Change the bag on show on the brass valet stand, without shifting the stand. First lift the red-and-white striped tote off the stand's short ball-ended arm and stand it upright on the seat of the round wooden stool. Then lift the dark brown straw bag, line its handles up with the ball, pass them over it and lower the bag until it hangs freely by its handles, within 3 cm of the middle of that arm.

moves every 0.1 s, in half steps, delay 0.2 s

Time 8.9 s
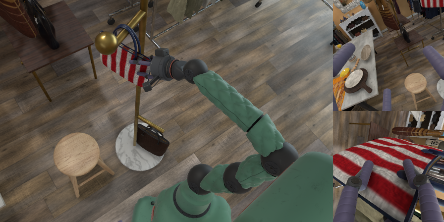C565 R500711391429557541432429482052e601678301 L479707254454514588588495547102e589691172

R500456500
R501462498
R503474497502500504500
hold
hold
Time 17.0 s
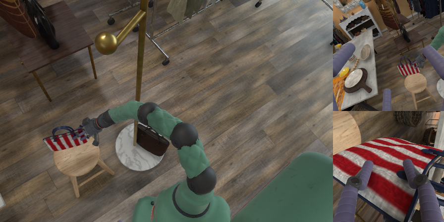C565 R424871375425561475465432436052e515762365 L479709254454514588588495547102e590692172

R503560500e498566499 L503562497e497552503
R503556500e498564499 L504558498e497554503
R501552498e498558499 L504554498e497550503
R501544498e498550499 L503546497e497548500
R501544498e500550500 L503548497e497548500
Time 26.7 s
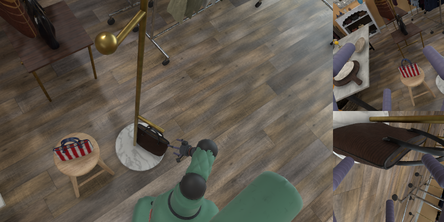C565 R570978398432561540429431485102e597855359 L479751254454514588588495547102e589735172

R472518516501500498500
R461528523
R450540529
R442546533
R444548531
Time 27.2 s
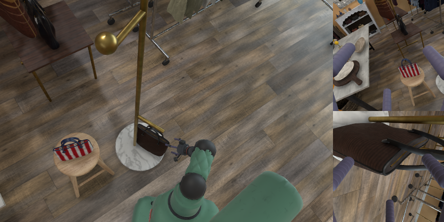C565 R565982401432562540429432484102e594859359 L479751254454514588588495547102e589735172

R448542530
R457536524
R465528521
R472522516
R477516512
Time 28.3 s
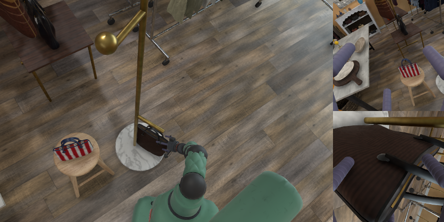C565 R551994409432562540429432484102e583875356 L479751254454514588588495547102e589735172

R500496500500500500460
R500496500500500500460
R500496500501500498460
R500498500503500500460
R499498502503500500460
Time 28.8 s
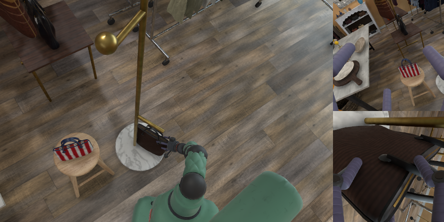C565 R551994409432562540429432485083e583875357 L479751254454514588588495547102e589735172

hold
hold
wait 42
R503492500503500497500
R507484501502500494500
R523468500500500487500
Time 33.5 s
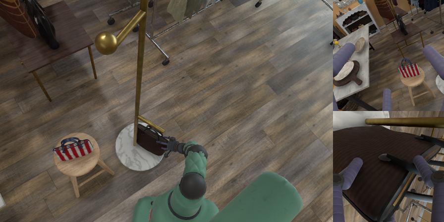C565 R551994409432563539428432485082e583874357 L479751254454514588588495547102e589735172

R537450499499500486500
R556434491494500488500
R571422488495500491500
R578410486496500492500
R573402487
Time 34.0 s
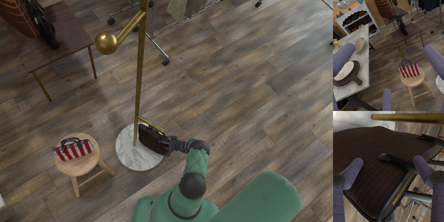C565 R556988408439569538422438487081e585862362 L479751254454514588588495547102e589735172

R557404490
R543414491
R528432494
R521450496
hold
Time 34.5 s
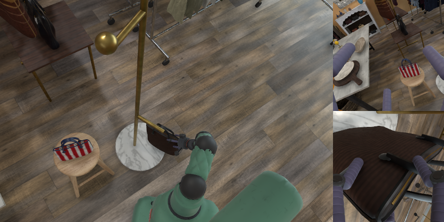C565 R570971406442573536420442489081e593842366 L479751254454514588588495547102e589735172

hold
R501492498
hold
hold
hold
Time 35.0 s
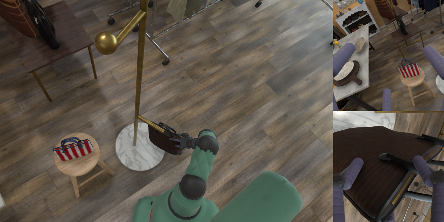C565 R572965406442573536420441489080e595836367 L479751254454514588588495547102e589735172

R500492500 L500496497
R500484500e502490504 L500488497e500490500
R500470500e502476504 L500474497e500474500
R500452500e503458503 L500456497e500458500
R501436498e502442501 L500440497e500448497
R501428498503500503500e502434501 L500430497e499446494
R501432498e501438498 L500434497e499446494
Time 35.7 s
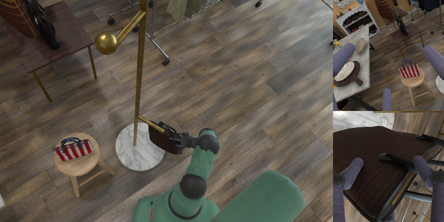C565 R572962406442573536420441489080e595832367 L479747254454514588588495547102e589732172

R500438500e501446498 L500440497e500448497
R498442499e501448498 L501446498e500446500
R500442500e500448500 L501446498e500444500
R501448498e500454497 L501452496e500442503
R501464498e500470497 L501466496e501454506
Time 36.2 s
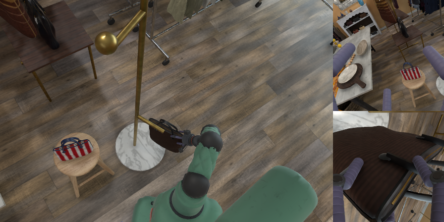C565 R572949406441572536420441488080e595820367 L479734254454514588588495547102e589720171

Re500488497 Le500474503
hold
hold
hold
hold
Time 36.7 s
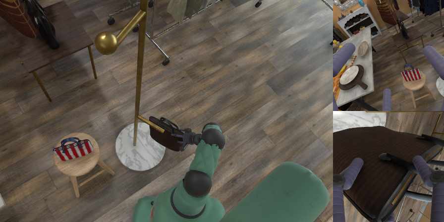C565 R572943406441572536420441488080e595814367 L480728254454514588588495547102e589712172

L500498497
R500492497
R501482496
R504468495502502501500
R505446494502504501500
R508424493502508501500
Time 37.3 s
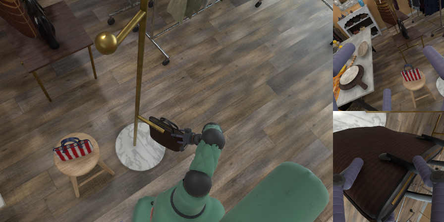C565 R572942405441572536420441488080e595813367 L479728254454514588588495547102e589712172

R509400486500510503500
R511380486500512503500
R511368483500512503500
R513360484500512503500
R512358482500512503500
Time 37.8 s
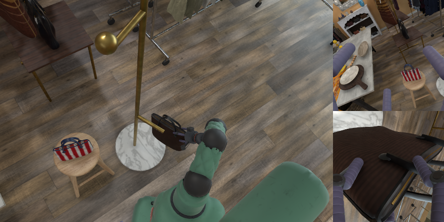C565 R574927404444573539419442494080e595797367 L479728254454514588588495547102e589712172

R513356484500512503500
R512358482500514503500
R514356483500514503500
R512358482500514503500
R511356483500514503500
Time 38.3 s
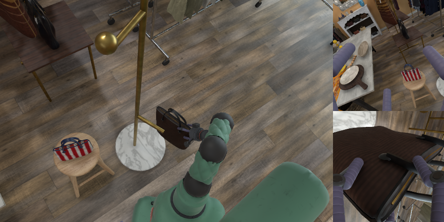C565 R577899400448574543419442502080e594769361 L479728254454514588588495547102e589712172

R513356484502514501500
R511356483502512501500
R508356484502510501500
R502356481499508502500
R492356481
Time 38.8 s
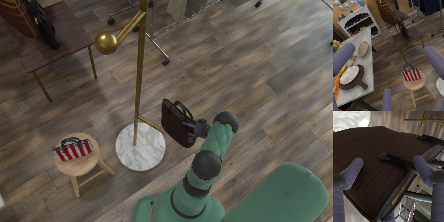C565 R579870397454575548419442512080e588742350 L479728254454514588588495547102e589712172

R480358481502500501500
R467362481502494501500
R451366481502488501500
R438372481502480501500
R425378481502474501500
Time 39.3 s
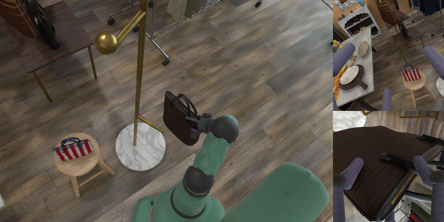C565 R577842393455575548419443515080e576719334 L479728254454514588588495547102e589712172

R413386481503468503500
R403394480503462503500
R393404480503458503500
R387412480500454503500
R383416482500454503500
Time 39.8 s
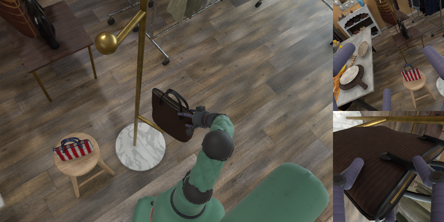C565 R562818389448576539418443501079e566706316 L479728254454514588588495547102e589712172

R384418481502454504500
R386414479503458503500
R388408476502462504500
R395400474502468504500
R400394471502472504500
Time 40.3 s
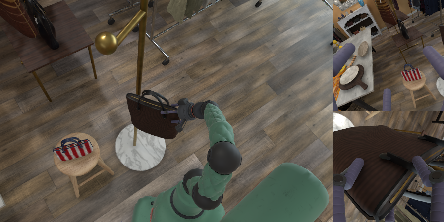C565 R538802385439576520421443475079e570701305 L479728254454514588588495547102e589712172

R407390468502480504500
R414384466502484504500
R422380465501490506500
R429374463
R436372461499502504500
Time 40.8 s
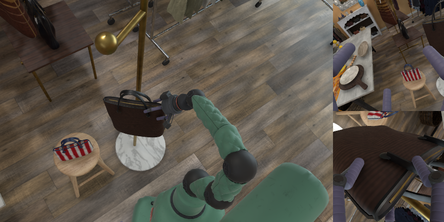C565 R517782379437577509427444461078e582699299 L479728254454514588588495547102e589712172

R444368457499506504500
R453368457498512506500
R458366456499514507500
R460366454499516507500
R460366454499518507500
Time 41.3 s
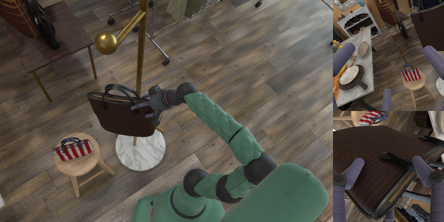C565 R505757371437577509426444463078e599701299 L479728254454514588588495547102e589712172

R461366453498518506500
R463366454498518506500
R463366454498518506500
R460366454498518506500
R461368453498518506500
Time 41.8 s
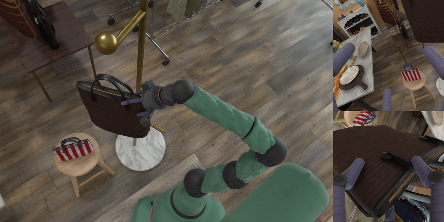C565 R497731362439577517422444473078e610706317 L479728254454514588588495547102e589712172

R461368453498518506500
R461370453498518506500
R461370453498518506500
R464372453499516504500
R468378456498516506500
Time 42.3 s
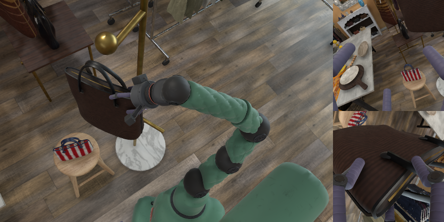C565 R489704353441577524419443485077e597705335 L479728254454514588588495547102e589712172

R487394471495512506500
R506414487491510508500
R524442502489506507500
R528464510492502507500
hold
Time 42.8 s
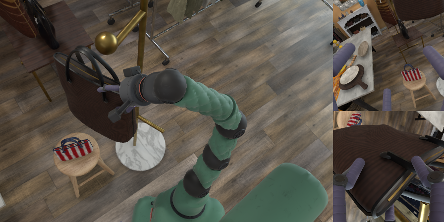C565 R484681346443577527419442496077e576699334 L479728254454514588588495547102e589712172

R512490504497500503500
hold
hold
hold
hold
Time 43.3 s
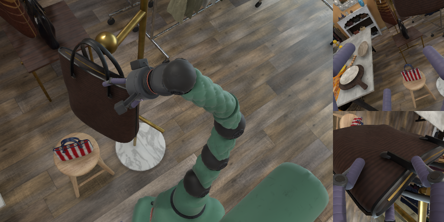C565 R487677347442578524420440500077e575699334 L479728254454514588588495547102e589712172

hold
hold
R505494497
hold
hold
R504496498
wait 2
R504494501
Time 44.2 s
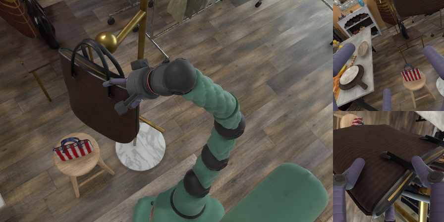C565 R487677347442578524420440500077e576699334 L479728254454514588588495547102e589712172

R509498508
R515500517503498500500
R520506532504496498500
R527510543503496497500
R527512545503496497500
R529510544
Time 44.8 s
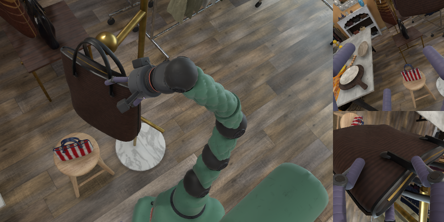C565 R489678350442578524419441499077e577699334 L479728254454514588588495547102e589712172

R525506539
R523504535
R523502532
R523500532
R523500532
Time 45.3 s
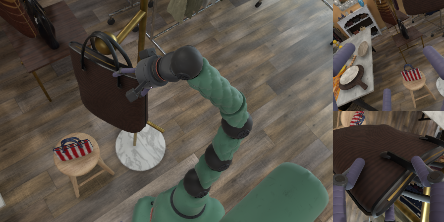C565 R494681359444579523418443497076e582700335 L479728254454514588588495547102e589712172

R523502532
R523504532
R525508533
R527512537504500501500
R529516544507502501500
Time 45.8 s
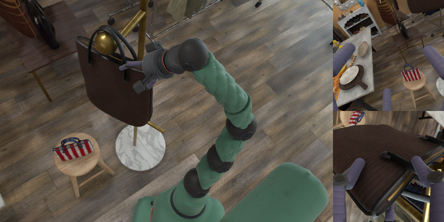C565 R498683366443579523418443497076e586700334 L479728254454514588588495547102e589712172

R534522553511502499500
R538528561515502497500
R540538566517500498500
R538544561518500500500
R529550550517502504500
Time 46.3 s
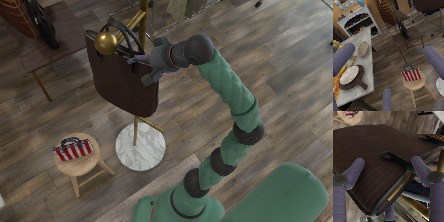C565 R503688376444578527418443494076e592700330 L479728254454514588588495547102e589712172

R519552536515502507500
R508548522511502509500
R501540511510502510500
R497530503507502511500
R497520500505500509500
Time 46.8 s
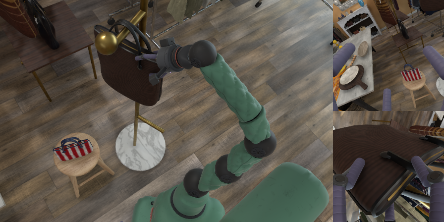C565 R508699386442574535419442489076e600701319 L479728254454514588588495547102e589712172

R500512500
hold
hold
hold
R504502495500500497526
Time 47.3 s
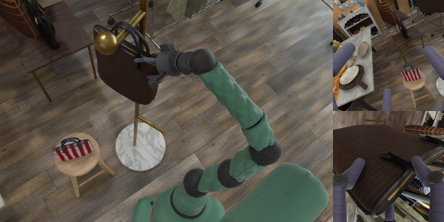C565 R507703387438569538422438487076e603701314 L479728254454514588588495547102e589712172

hold
hold
hold
R501498498
hold
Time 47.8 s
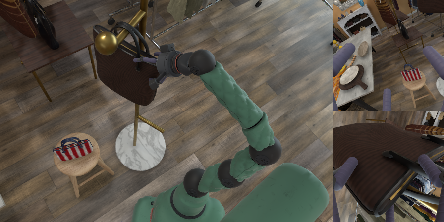C565 R508704387439570538422439487101e603701314 L479728254454514588588495547102e589712172

hold
R508490496
R518480491
R532462480
R544448471
R555436464
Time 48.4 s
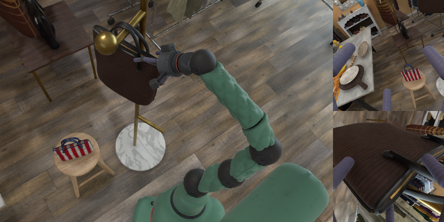C565 R509703387439570538422439487102e604701314 L479728254454514588588495547102e589712172

R563428461
R564428462
R559434465
R545448473498500499500
R532462480
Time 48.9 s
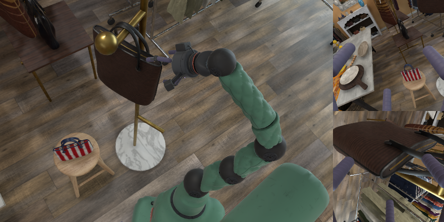C565 R519691380439570538422439486102e610705320 L479728254454514588588495547102e589712172

R519476487
hold
R503494497
hold
hold
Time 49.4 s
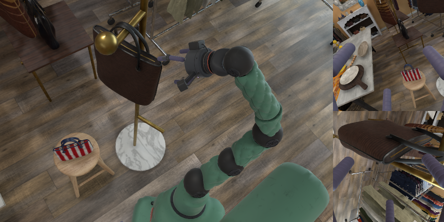C565 R526683376439570537422439487102e611709332 L479728254454514588588495547102e589712172

hold
hold
hold
hold
hold
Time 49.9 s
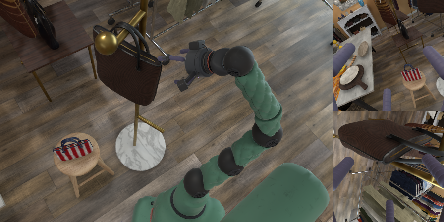C565 R526683376440570537421439487102e611709332 L479728254454514588588495547102e589712172

hold
hold
hold
hold
hold
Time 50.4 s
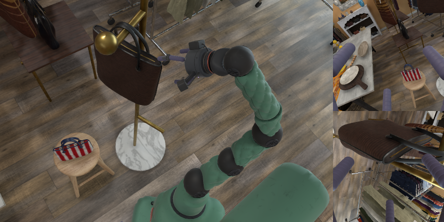C565 R526683376440570537421439487102e611709332 L479728254454514588588495547102e589712172

done
